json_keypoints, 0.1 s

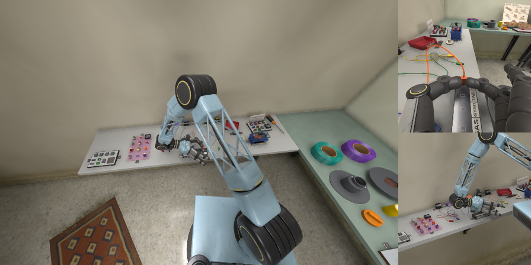R 519 208 56, 13 -92 -36, -99 -15 2, 5, tips 0 -17 158, 30 95 176, 0 11 160, -30 104 173. Camera 17 208 831, 64 4 -77, 6 -100 0
{"arm": {"points": [504.0, 318.7, 99.1, 531.6, 209.6, 55.6, 507.0, 206.0, 56.2], "thumb": [0.0, -16.9, 158.5], "index": [30.3, 94.7, 175.7], "middle": [0.0, 11.2, 160.4], "ring": [-30.3, 103.5, 173.1]}}

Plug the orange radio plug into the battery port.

{"arm": {"points": [506.9, 317.8, 98.3, 529.6, 207.7, 55.0, 509.8, 205.3, 55.5], "thumb": [0.0, -2.5, 149.3], "index": [30.3, 95.3, 175.6], "middle": [0.0, -11.8, 144.9], "ring": [-30.3, 108.9, 169.3]}}
